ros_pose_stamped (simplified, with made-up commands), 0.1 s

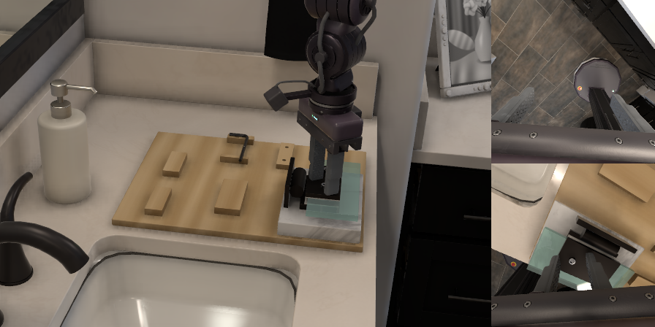R 237 -414 81, 0 0 -100, -11 -99 0, 36. L 343 296 351, 0 0 -100, 0 -100 0, 110. Base. Camera 897 430 697, -46 -74 -49, -86 51 3
right_pose: {position: {x: 0.2370, y: -0.4142, z: 0.0811}, orientation: {x: -0.998, y: 0.056, z: 0.001, w: 0.001}}
right_gripper: {position: 0.0364}
left_pose: {position: {x: 0.3432, y: 0.2959, z: 0.3506}, orientation: {x: -1.000, y: 0.000, z: 0.001, w: 0.001}}
left_gripper: {position: 0.1100}
base: {forward: 0.0000, left: 0.0000, turn_left: 0.000}

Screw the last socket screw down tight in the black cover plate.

right_pose: {position: {x: 0.2367, y: -0.4133, z: 0.0814}, orientation: {x: -0.999, y: 0.054, z: 0.001, w: 0.001}}
right_gripper: {position: 0.0472}
left_pose: {position: {x: 0.3431, y: 0.2958, z: 0.3506}, orientation: {x: -1.000, y: 0.000, z: 0.001, w: 0.001}}
